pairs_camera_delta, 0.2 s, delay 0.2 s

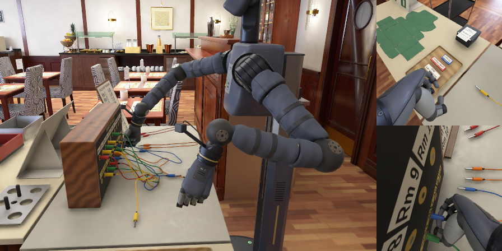R -339 112 1445, -49 80 -35, 1 41 91, 2, tips 16 35 106, 19 57 108, 6 45 63, -10 43 56, -22 42 50. L -15 203 818, -27 63 73, 31 -66 68, 11, tips 18 -29 107, 18 -66 107, 6 -43 74, -10 -41 66, -21 -39 60. Camera 635, 1 -95 -31

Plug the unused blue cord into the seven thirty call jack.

R: position x=+2 y=+0 z=+0 grip=+4 thumb thumb_x=+0 thumb_y=-4 thumb_z=+1 index index_x=-1 index_y=+3 index_z=-1 middle middle_x=+0 middle_y=+0 middle_z=+0 ring ring_x=+0 ring_y=+0 ring_z=+0 little little_x=+1 little_y=+0 little_z=+0 | L: position x=+1 y=-1 z=+0 rotation rx=+0.0 ry=+0.0 rz=+0.1 grip=+1 thumb thumb_x=+0 thumb_y=+0 thumb_z=+0 index index_x=+0 index_y=+1 index_z=+0 middle middle_x=+0 middle_y=+0 middle_z=+0 ring ring_x=+0 ring_y=+0 ring_z=+0 little little_x=+0 little_y=+0 little_z=+0
